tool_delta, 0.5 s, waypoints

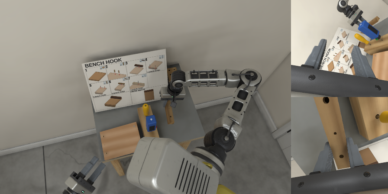R 109 1115 512, -15 98 -12, -98 -16 -9, 27. L -178 922 182, 59 0 81, 28 94 -20, 49. Base. Camera 1253, 0 90 44, 100 0 0

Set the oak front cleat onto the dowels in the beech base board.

R563577383447538483474 L504498573500500500500 B500500500
